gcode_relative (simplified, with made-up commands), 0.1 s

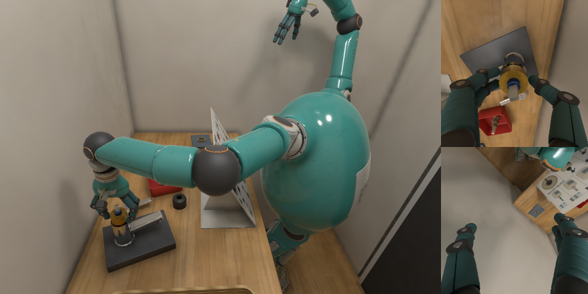R 249 -187 536, 20 0 -98, 0 100 0, 126, tips 0 -75 146, 12 74 147, -12 74 147. L 284 626 139, 0 0 -100, 76 65 0, 47, tips 0 32 145, 12 -31 147, -12 -32 147. Base. Camera -230 832 703, 51 -66 -55, -77 -64 5

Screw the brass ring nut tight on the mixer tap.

T2 G91 G1 X0.2 Y-0.5 Z-0.4 A0.4 B0.1 C12.2 S47.4
